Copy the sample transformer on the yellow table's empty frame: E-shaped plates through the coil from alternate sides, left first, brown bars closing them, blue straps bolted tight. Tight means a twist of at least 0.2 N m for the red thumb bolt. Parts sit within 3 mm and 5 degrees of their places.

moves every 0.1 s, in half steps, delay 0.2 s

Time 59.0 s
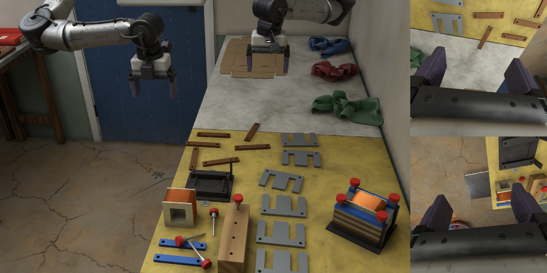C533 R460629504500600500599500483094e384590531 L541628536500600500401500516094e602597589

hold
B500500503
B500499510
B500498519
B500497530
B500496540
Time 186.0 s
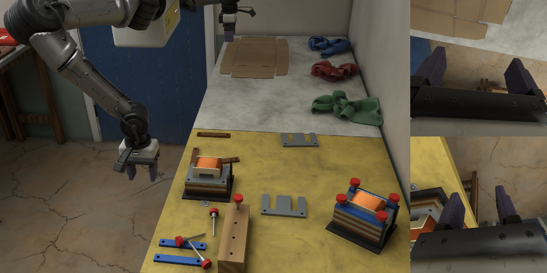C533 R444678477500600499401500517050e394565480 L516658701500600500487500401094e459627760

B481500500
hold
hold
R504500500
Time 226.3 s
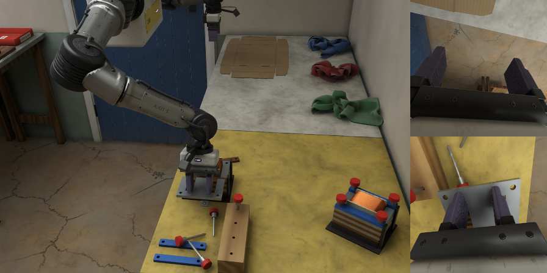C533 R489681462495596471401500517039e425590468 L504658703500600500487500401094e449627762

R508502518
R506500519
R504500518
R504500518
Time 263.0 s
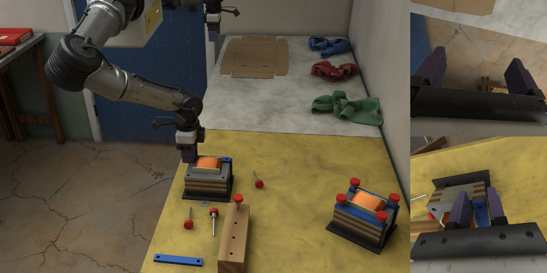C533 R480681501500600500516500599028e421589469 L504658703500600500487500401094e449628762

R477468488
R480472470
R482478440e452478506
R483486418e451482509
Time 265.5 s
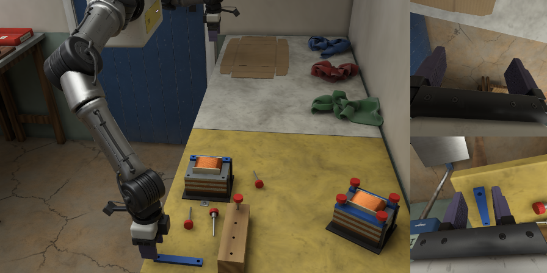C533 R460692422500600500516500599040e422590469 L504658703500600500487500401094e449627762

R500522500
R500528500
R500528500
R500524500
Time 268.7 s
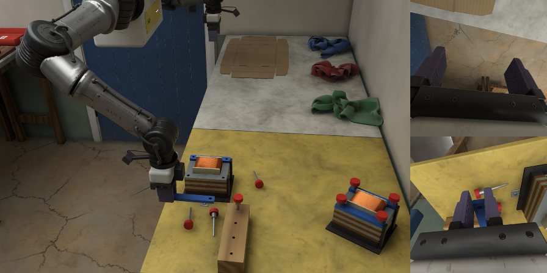C533 R470676458500600499516501599019e406581471 L504658703500600500487500401094e449627762

R524510588
R517508562
R511504539
R504502518
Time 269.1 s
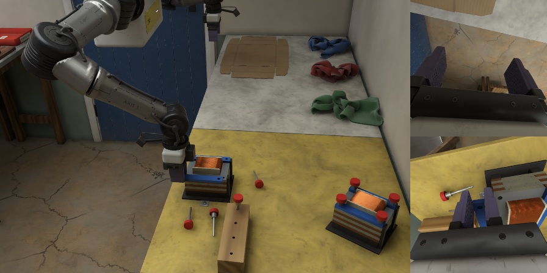C533 R475678476500600500516500599019e410583470 L504658703500600500487500401094e449627762

hold
R500500500
hold
hold
R501500502
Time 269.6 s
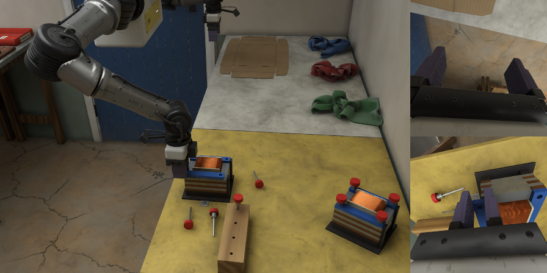C533 R476679478500600500516500599019e411583470 L504658703500600500487500401094e449627762

R502502505
R502506510
R504508514499500498500
R506508513
R507508510
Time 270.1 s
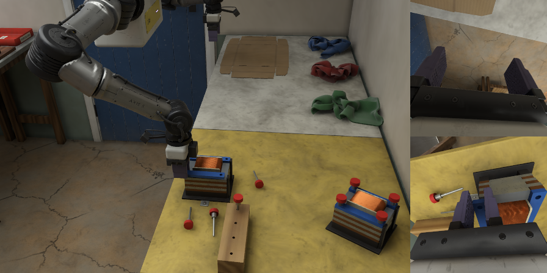C533 R476679480500600500516500599019e412584470 L504658703500600500487500401094e449627762

R507508506
R505506502
R504502500
hold
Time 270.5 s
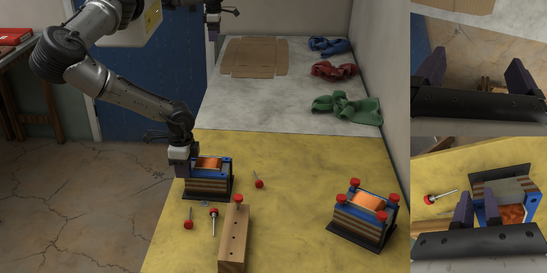C533 R478681482500600500516500599019e414585469 L504658703500600500487500401094e449627762

R502500499
R502502499500500500510
R502502499500500500509
hold
hold
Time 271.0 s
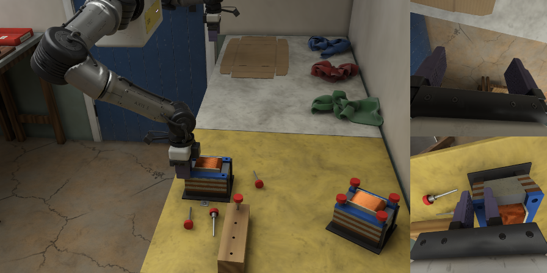C533 R478682481500600500516500599019e415585469 L504658703500600500487500401094e449627762

hold
hold
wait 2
R495496502
R490492502
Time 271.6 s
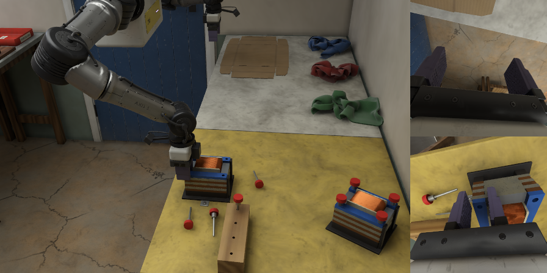C533 R478682481500600500516500599028e415585469 L504658703500600500487500401094e449627762

R485482500
R484476498500496500512
R494474492500488500500
R511476482500480500500
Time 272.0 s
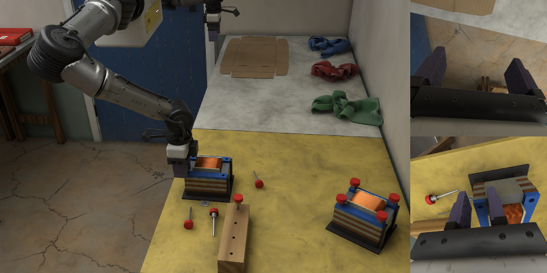C533 R475678482500600500516500599028e411583470 L504658703500600500487500401094e449627762

R536478468500470500500
R554478458500460500500
R569480449500450500500
R577482441500444500500
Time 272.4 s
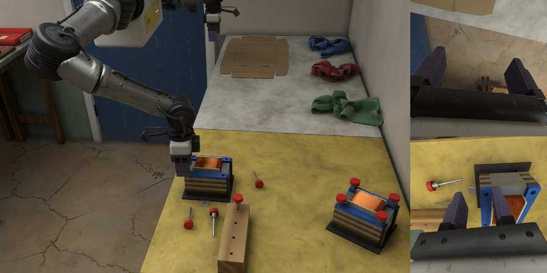C533 R481674476500600500495500600040e413583470 L504658703500600500487500401094e449627762

R579488438500440500500
R581494437500440500500
R578502440498442501500
R576508444497444499500e572522500
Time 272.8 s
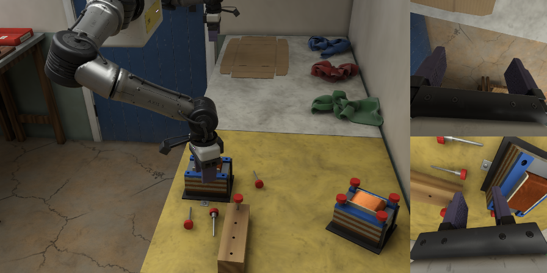C533 R497671463500600501455499589040e425588468 L504658703500600500487500401094e449627762

R564510451499452498500
R552508459499462498500
R533508472498474501500
R521504484498484501500
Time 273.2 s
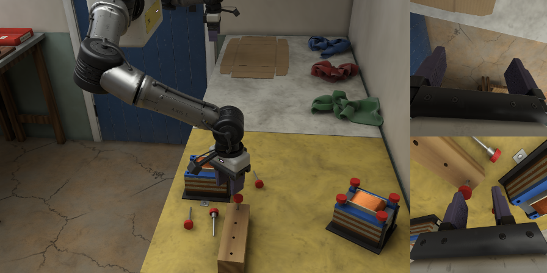C533 R511673453500600501428500569040e438592469 L504658703500600500487500401094e449627762

R510502493
hold
hold
hold
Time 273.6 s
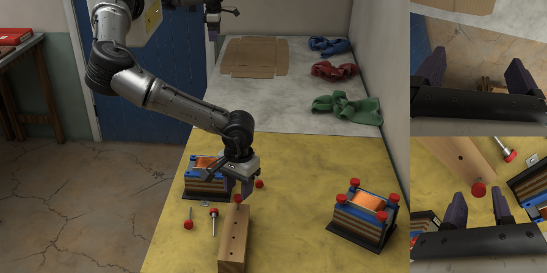C533 R514673451500600500423500564040e442594470 L504658703500600500487500401094e449627762

hold
R500504500
R500510500
R500518500
R498522501
R501522502
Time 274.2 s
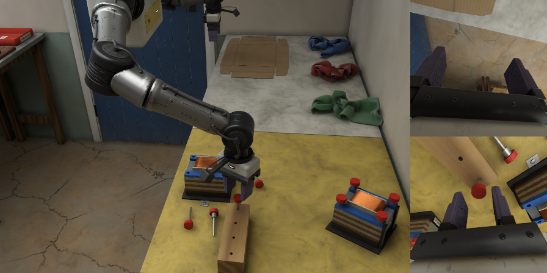C533 R514674451500600500423500564040e442594470 L504658703500600500487500401094e449627762

R501520502
R500516500
R500512500
hold
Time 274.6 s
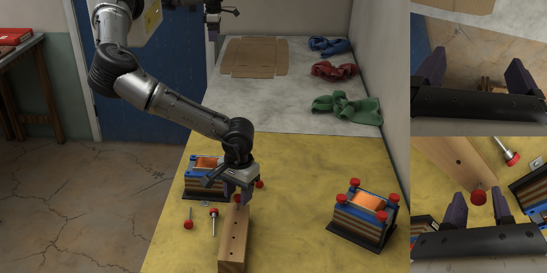C533 R514679451500600500423500564040e444596470 L504658703500600500487500401094e449627762

hold
R499500498500500500460
hold
hold
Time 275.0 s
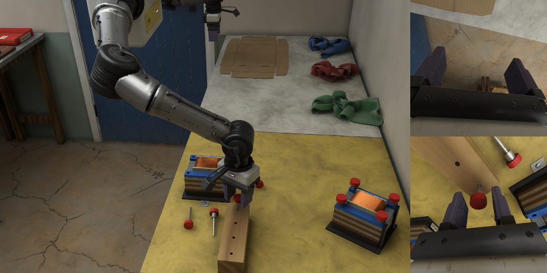C533 R514680451500600500423500564040e444596470 L504658703500600500487500401094e449627762

hold
hold
hold
hold
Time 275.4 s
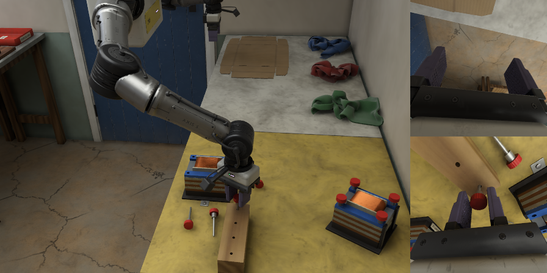C533 R514680451500600500423500564024e444596470 L504658703500600500487500401094e449627762

hold
R500492500
R500480500
R500464500
R501450502500498500500
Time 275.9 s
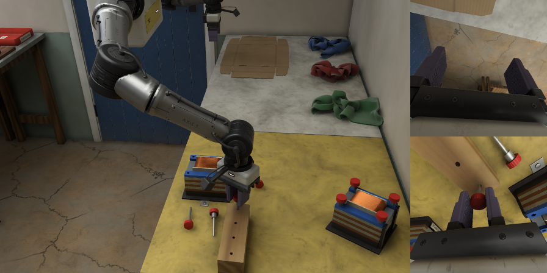C533 R514678451500600500423500564023e443595470 L504658703500600500487500401094e449627762

R498444505500494500500
R493444510500488500500
R486448522500472500500
R480450533500454500500
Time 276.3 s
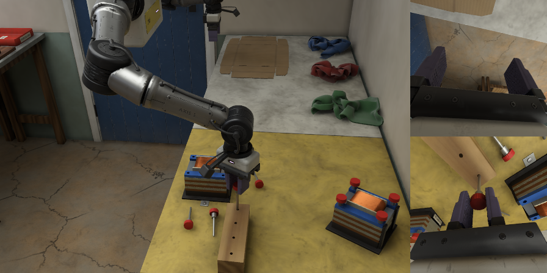C533 R513668452500600500420500560023e439592469 L504658703500600500487500401094e449627762

R470450551500434500500
R463446563503420501500
R458440572503410501500
R453440576500404500500
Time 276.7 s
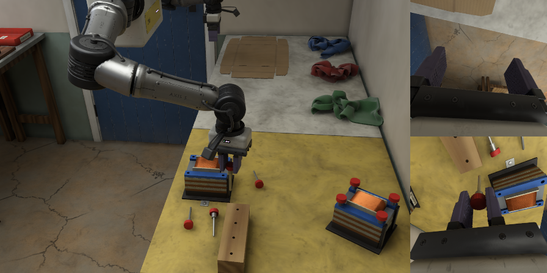C533 R507657462500600500402500521023e429588468 L504658703500600500487500401094e449627762

R450450580500402500500
R448462585501400502500
R448476589501400502500
R446486590501402502500e461498507 Le500500500
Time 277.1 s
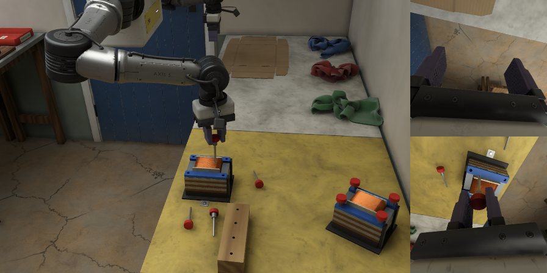C533 R498646478500600499411500454023e418584469 L504658703500600500487500401094e449627762

R449504582503404501500
R455518575503406501500
R465536558501410502500
R475546542500416500500
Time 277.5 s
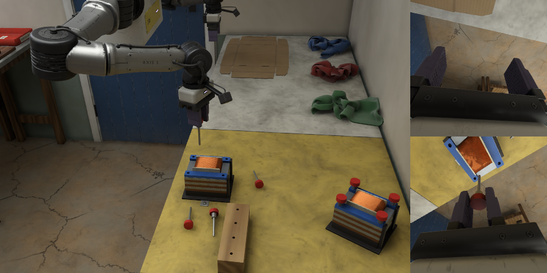C533 R487646495500600500461500408023e411583470 L504658703500600500487500401094e449627762

R487552524502430499500
R493550510500446500500
R500536500500464500500
R500524500500478500500
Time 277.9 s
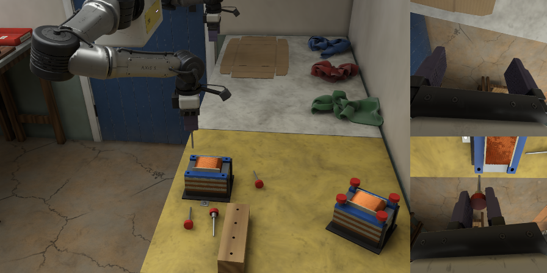C533 R484656501500600500511500401023e413584470 L504658703500600500487500401094e449627762

R500510500500490500500
R500504500
hold
hold
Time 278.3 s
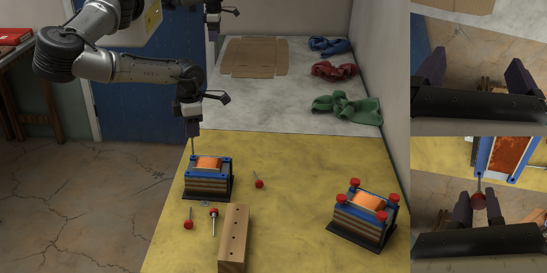C533 R484659501500600500522500402023e414584469 L504658703500600500487500401094e449627762

hold
R500500500
R500502500502500499500
R500506500
R500510500503500501500
R500510500
R500510500
